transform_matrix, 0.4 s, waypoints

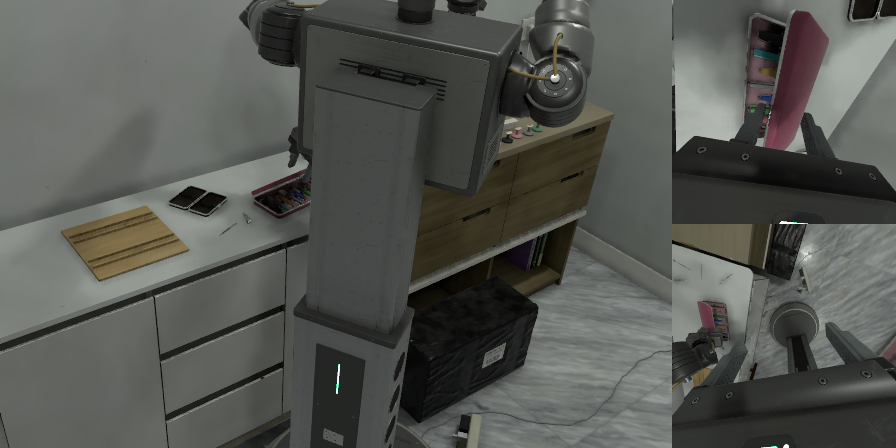R 457 13 1214, 0 0 -100, 0 -100 0, 110. L 397 376 865, 13 34 -93, 33 87 37, 50. Base. Camera -1187 -377 1828, 78 31 -54, 41 -91 6
right matrix: 1.000 0.000 -0.001 0.457 0.000 -1.000 0.000 0.013 -0.001 0.000 -1.000 1.214; gripper: 0.110
left matrix: -0.936 0.328 0.129 0.397 0.353 0.871 0.343 0.376 0.001 0.366 -0.930 0.865; gripper: 0.050
base: 0.000 0.000 0.000

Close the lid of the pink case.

right matrix: 1.000 0.000 -0.001 0.456 0.000 -1.000 -0.001 0.014 -0.001 0.001 -1.000 1.214
left matrix: -0.936 0.321 0.147 0.389 0.353 0.849 0.394 0.356 0.002 0.420 -0.907 0.831
